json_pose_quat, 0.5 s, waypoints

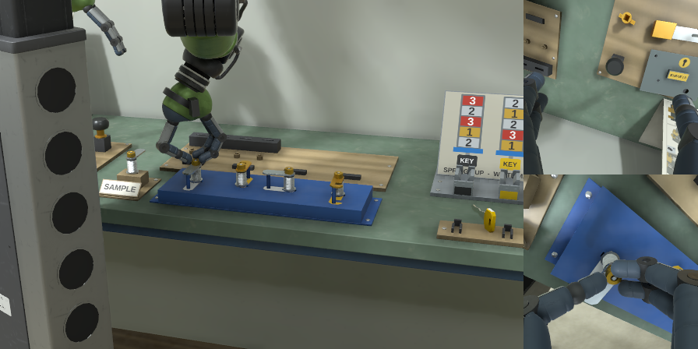R 219 -36 56, 7 -3 -100, 91 -42 7, 6, tips 0 -12 128, 12 9 130, -12 14 131. L 243 297 215, 8 -12 -99, -57 81 -15, 126, tips 0 75 145, 12 -74 147, -12 -74 147. Base. Camera -737 -1037 552, 70 62 -35, 65 -76 -1
{"right": {"position": [0.219, -0.036, 0.056], "rotation": [0.030, 0.842, 0.539, 0.019], "gripper": 0.006, "thumb": [0.000, -0.012, 0.128], "index": [0.012, 0.009, 0.130], "middle": [-0.012, 0.014, 0.131]}, "left": {"position": [0.243, 0.297, 0.215], "rotation": [0.021, -0.299, 0.952, -0.070], "gripper": 0.126, "thumb": [0.000, 0.075, 0.145], "index": [0.012, -0.074, 0.147], "middle": [-0.012, -0.074, 0.147]}, "base": [0.000, 0.000, 0.000]}

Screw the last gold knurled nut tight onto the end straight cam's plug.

{"right": {"position": [0.219, -0.037, 0.055], "rotation": [0.027, 0.843, 0.538, 0.017], "gripper": 0.017, "thumb": [0.000, -0.017, 0.129], "index": [0.012, 0.015, 0.131], "middle": [-0.012, 0.017, 0.131]}}
